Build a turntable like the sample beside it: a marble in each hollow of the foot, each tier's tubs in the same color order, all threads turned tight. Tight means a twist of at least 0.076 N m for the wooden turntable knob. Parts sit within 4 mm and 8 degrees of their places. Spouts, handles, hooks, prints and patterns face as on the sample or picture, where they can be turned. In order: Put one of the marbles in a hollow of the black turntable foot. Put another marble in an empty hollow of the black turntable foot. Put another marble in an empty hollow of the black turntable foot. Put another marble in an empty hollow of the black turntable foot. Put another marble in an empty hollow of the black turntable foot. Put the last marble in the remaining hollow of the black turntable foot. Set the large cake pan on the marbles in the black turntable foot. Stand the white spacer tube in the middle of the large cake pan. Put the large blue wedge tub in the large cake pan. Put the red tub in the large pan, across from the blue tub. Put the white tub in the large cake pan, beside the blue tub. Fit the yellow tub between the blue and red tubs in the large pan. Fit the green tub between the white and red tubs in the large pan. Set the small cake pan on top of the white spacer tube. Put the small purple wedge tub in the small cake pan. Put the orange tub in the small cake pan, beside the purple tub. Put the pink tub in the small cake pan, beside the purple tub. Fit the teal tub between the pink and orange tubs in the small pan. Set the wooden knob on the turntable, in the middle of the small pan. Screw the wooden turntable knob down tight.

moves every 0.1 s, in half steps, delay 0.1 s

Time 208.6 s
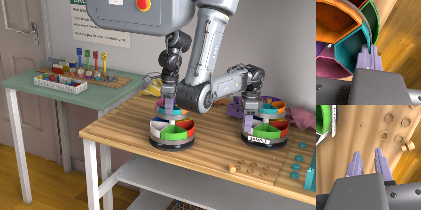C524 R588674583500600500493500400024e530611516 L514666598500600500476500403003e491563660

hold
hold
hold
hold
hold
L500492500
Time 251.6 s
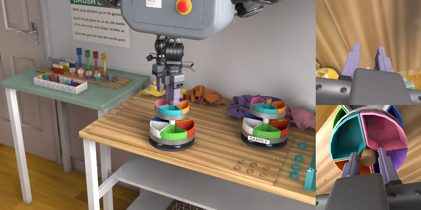C524 R518661615500600500442500581035e584560613 L509674682500600500419500441029e451561668

R501500502500396500500e500502500
R500500500500396500500e498498501
R500498500500396500500e502500499
R500500500500396500500e500500500
R500500500500396500500e500502500
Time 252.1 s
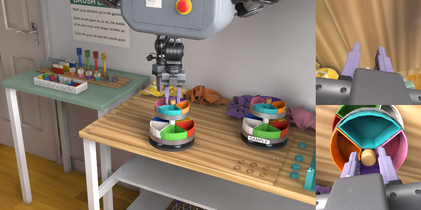C524 R518661615500600500400500494035e584559613 L509674682500600500419500441029e451561668

R500500500500396500500e502502499
R500500500500396500500e500498500
R500500500500396500500e502502499
R500500500500396500500e500500500
R500500500500396500500e500500500
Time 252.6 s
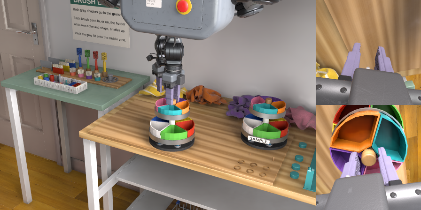C524 R518661615500600500451500413035e584560613 L509674682500600500419500441029e451561668

R500500500500396500500e502502499
R500500500500398500500e500498500
R500500500500404500500e499492503
R500500500500440500500
R500500500500480500500
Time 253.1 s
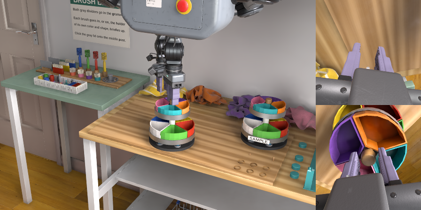C524 R518661615500600500545500410035e584559613 L509674682500600500419500441029e451561668

hold
R500500500500500500486
hold
hold
hold
hold
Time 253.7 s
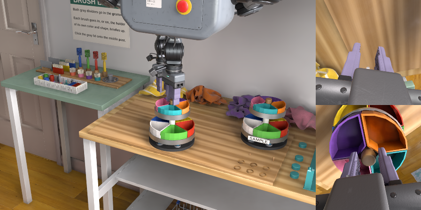C524 R518661615500600500553500415030e583558613 L509674682500600500419500441029e451561668

hold
R500500500500506500500
R500500500500540500500
R500502500500574500500
R500502500500588500500
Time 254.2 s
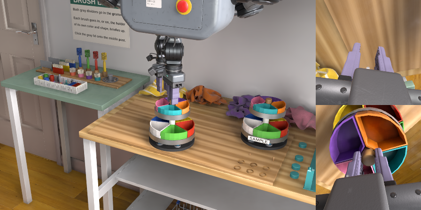C524 R518661615500600500533500406024e584560613 L509674682500600500419500441029e451561668

R500502500500590500500
R500502500500590500500
R500502500500590500500e509522490
R500502500501592502500e506512493
R500502500500586500500e503504497
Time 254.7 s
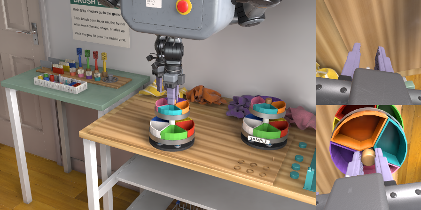C524 R518661615500600500450500414024e586567610 L509674682500600500419500441029e451561668

R500502500500552500500
hold
hold
R500502500500502500500
hold
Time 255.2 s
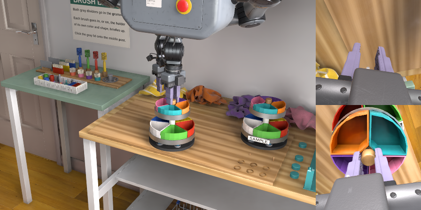C524 R518661615500600500425500434024e586568609 L509674682500600500419500441029e451561668

hold
R500502500500500500518
hold
hold
hold
hold
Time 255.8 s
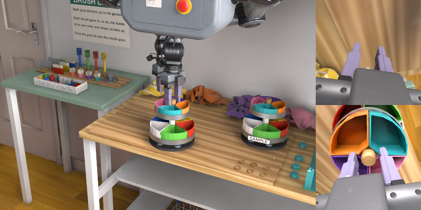C524 R518661615500600500425500434042e586568609 L509674682500600500419500441029e451561668

hold
R500496500
R500484500e498476512
R502468499e500456520
R508450499500504500500e506448519
R516444496500510500540e514440518
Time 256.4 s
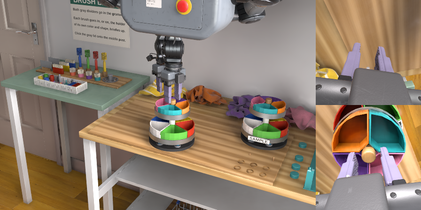C524 R518656615500600500424500434042e587560612 L509674682500600500419500441029e451561668

R530466489500518500540e523448512
R542494482498526501540e534468503
R550510479498532501540e545492494
R554518479500534500531
R556522479500536500500
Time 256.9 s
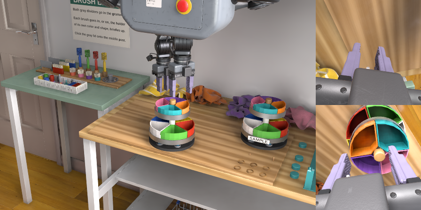C524 R527651611500600500413500451077e594553613 L509674682500600500419500441029e451561668

R556522479500536500500
R557522480500536500500
R557520480500536500500
R558520478499534498500
R556522479499534498500
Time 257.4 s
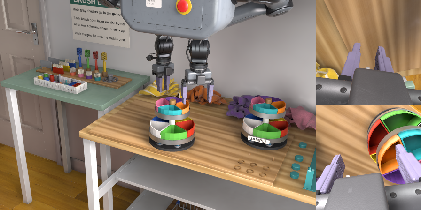C524 R543656606500600500401500484093e610557607 L509674682500600500419500441029e451561668

R554522479500536500500
R556522479500536500500e561522455
R558522478500534500500
R557522480500536500500
R557520480500536500500
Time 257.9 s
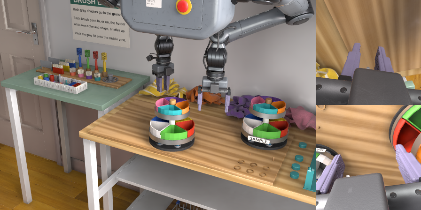C524 R559663599500600500402500517093e626562596 L509674682500600500419500441029e451561668

R556520479500534500500
R556522479500534500500
R556522479500536500500
R557520480500536500500
R557520480500536500500
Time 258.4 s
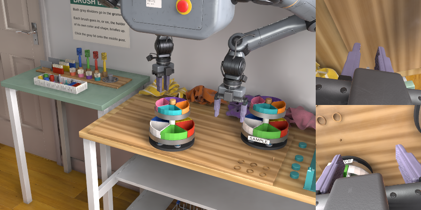C524 R576669593500600500415500553093e642564578 L509674682500600500419500441029e451561668

R554522479500534500500
R551520481500532500500
R538514486500524500500
R525508492500514500500
R511504495500506500500
